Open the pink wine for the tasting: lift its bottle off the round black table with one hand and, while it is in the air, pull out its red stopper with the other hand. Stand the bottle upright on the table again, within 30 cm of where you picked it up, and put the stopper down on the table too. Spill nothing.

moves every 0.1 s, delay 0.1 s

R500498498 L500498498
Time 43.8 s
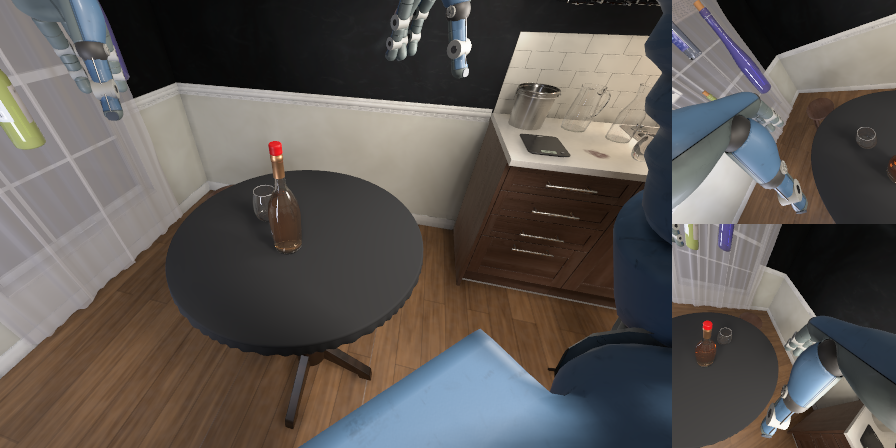C539 R546527419500600500451500587153t526483696i537667699m507668700r478668694e523444297 L399539397500600500549500413154t526517696i537333698m507332700r478331694e380474261

L499498498
Li502500500m501500500r500517502
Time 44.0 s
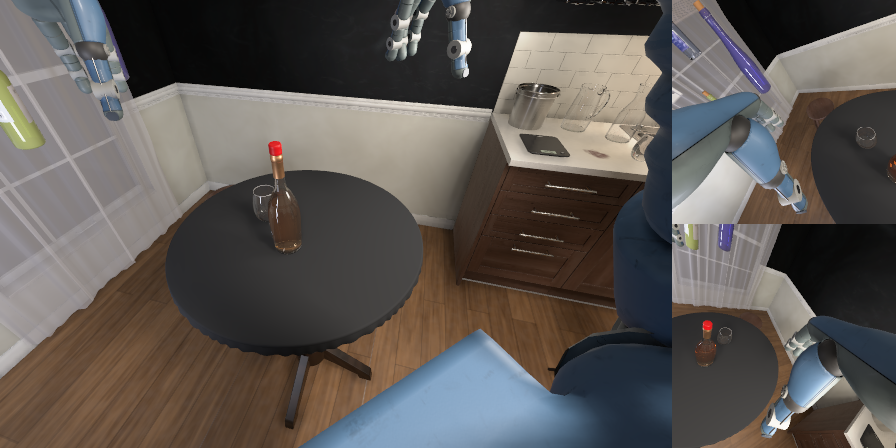C539 R546527419500600500451500587153t526483696i537667699m507668700r478668694e523444297 L399539397500600500549500413154t526517696i537333698m507332700r478331694e380474261

Li503500500m502500500r500566490
Li504500500m503500500r502593454
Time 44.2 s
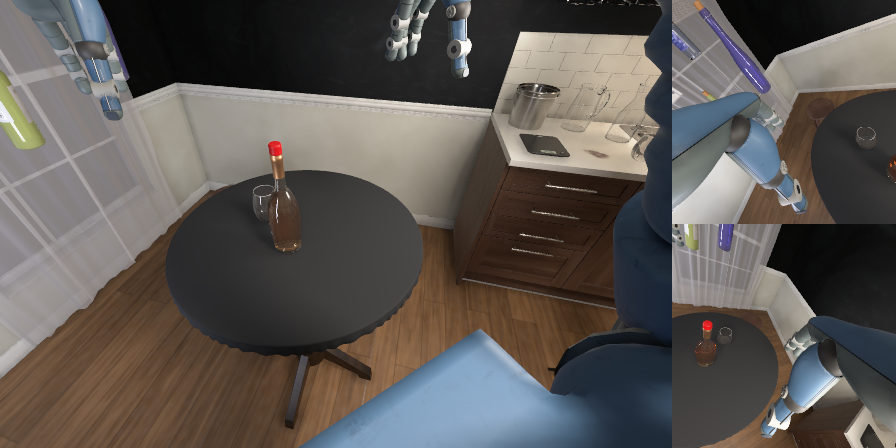C539 R546527419500600500451500587153t526483696i537667699m507668700r478668694e523444298 L399539397500600500549500413154t526517696i538333699m508332700r478344695e380474261

Lm503500500r504576417
Lr504533428
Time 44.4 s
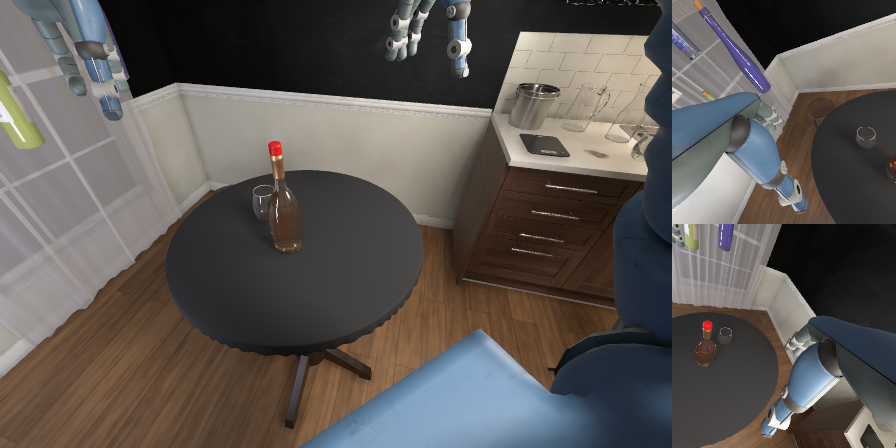C539 R546527419500600500451500587153t526483696i537667699m507668700r478668694e523444298 L399539397500600500549500413154t526517696i541333699m510332700r479419663e380474261

hold
Lr500500490
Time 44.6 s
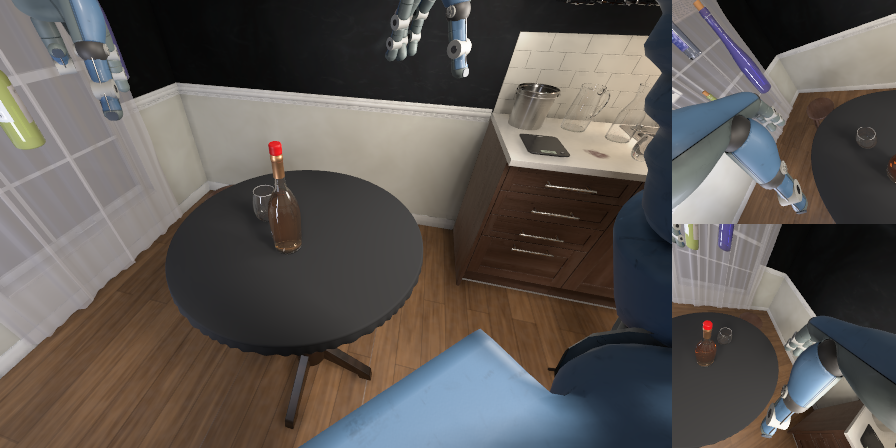C539 R546527419500600500451500587153t526483696i537667699m507668700r478668694e523444298 L399539397500600500549500413154t526518696i541333699m511332700r482435611e380474261

Rt500501500i500499500m500499500r500499500
R497504498500501502500t500509502i500491501m500491500r500491500
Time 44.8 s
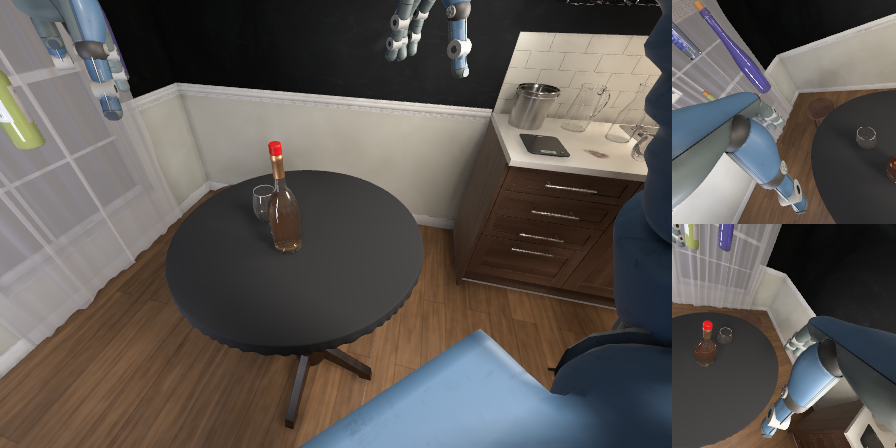C539 R546527419500600500451500587153t526483696i537667699m507668700r478668694e523444298 L398539397500600500549500413154t526518696i541333699m511332700r482435607e380474261

R493514497498502506500t500512502i500487501m500488500r500488500
R489528497496503512500t500514501i500487500m500488500r500488500
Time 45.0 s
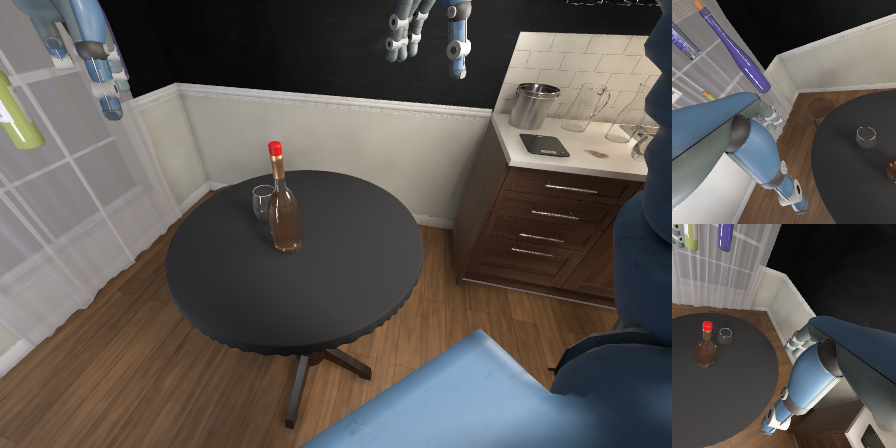C539 R546528419499600500451500587147t526488698i537660700m507662700r478662694e524444298 L398539397500600500549500413154t526518696i541333699m511332700r481436607e380474261

R485540497495504517500t500504500i500495500m500495500r500495500
R482548498494505520500t500502499i500497500m500495500r500495500
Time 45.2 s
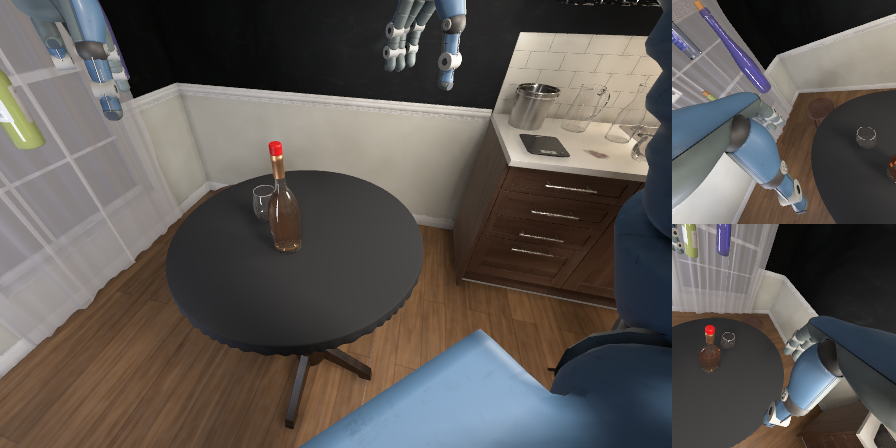C539 R543534419491600497453498588130t527497698i537651700m507655700r478655694e525444300 L399539397500600500549500413154t526518696i541333699m511332700r481436607e381474262

R480552497494505522500t500502500i500497500m500499500r500496500e532502534
R480552497494506522500t500514502i500491501m500496500e536504537
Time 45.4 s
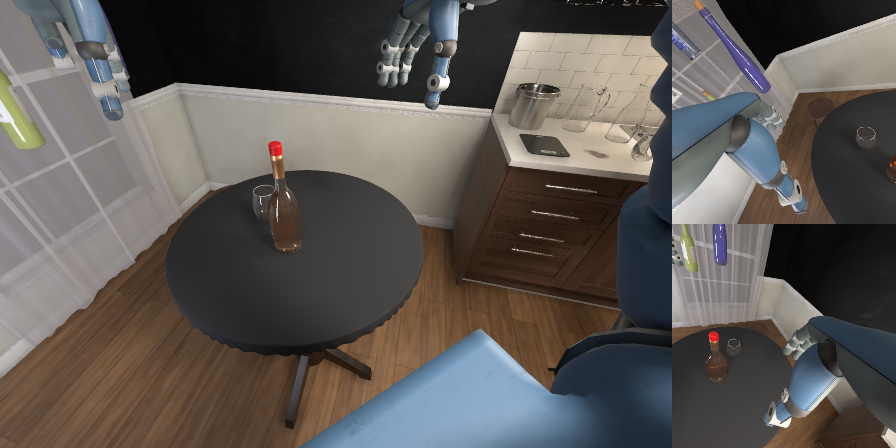C539 R539543419478597494456496590129t527497698i537651700m507653700r478653694e529444303 L399539397500600500549500413154t526518696i541333699m511332700r481436607e380474261

R480552496494506522500t500506501i500497501m500498500e539507540
R479552496494506522500t500513501i500494501m500495500
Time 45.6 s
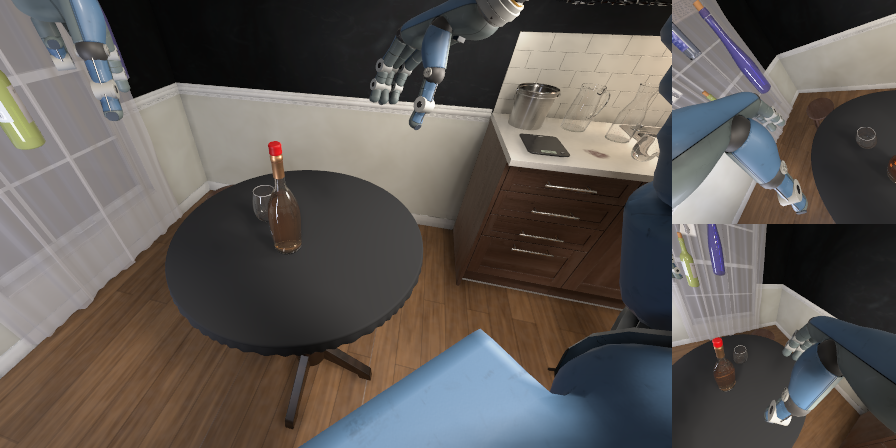C539 R535552418465593491459494591118t527505699i537645700m507651700r478651694e536444309 L398539397500600500549500413154t526518696i541333699m511332700r481436607e380474261

R478552496493506522500t500494498i500505499m500499500
R478553496493506522500t500493499
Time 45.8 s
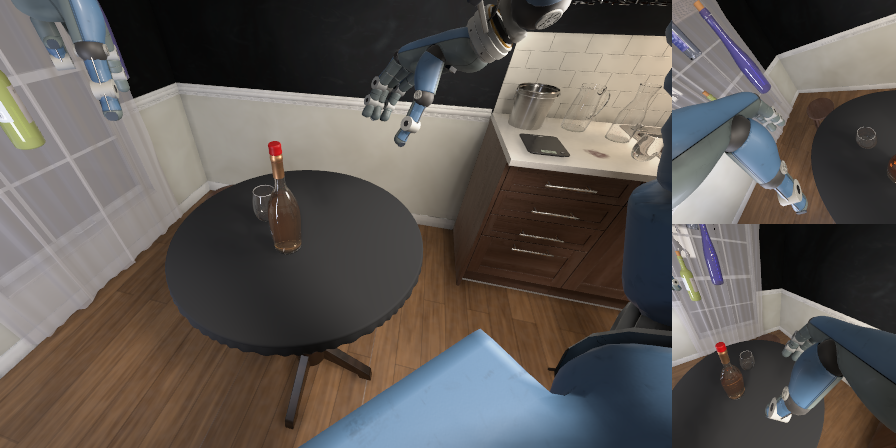C539 R530561418452587488463492593111t527509699i537644701m507649700r478651694e543445315 L398539397500600500549500413154t526518696i541333699m511332700r481436607e380474261

R478553496493506521500 L500499498
R478554496494506521500
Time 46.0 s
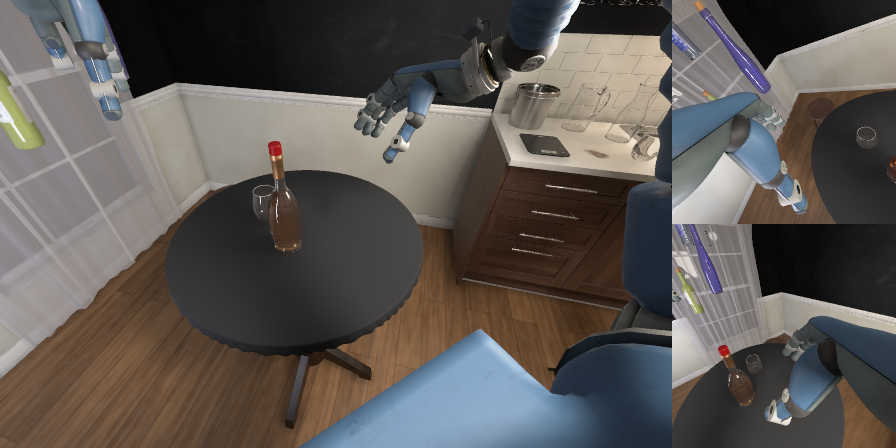C539 R525571417441579486467492594122t527502698i537649700m507649700r478651694e550448323 L398539397500600500549500413154t526518696i541333699m511332700r481436607e380474261

R477554495494506521500
R477553495494506522500
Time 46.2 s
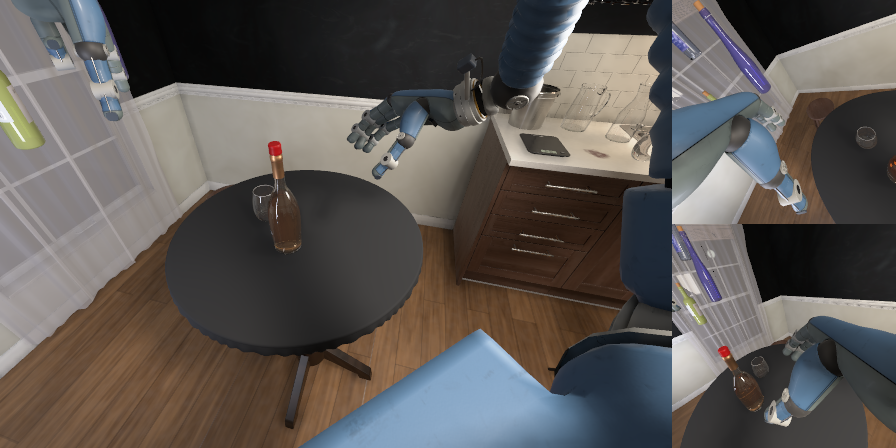C539 R522578417433573485470492595123t526500698i537650699m507650700r478651694e557453332 L398539397500600500549500413154t526518696i541333699m511332700r481436607e380474261

R476553495493507522500
R475554495493507521500
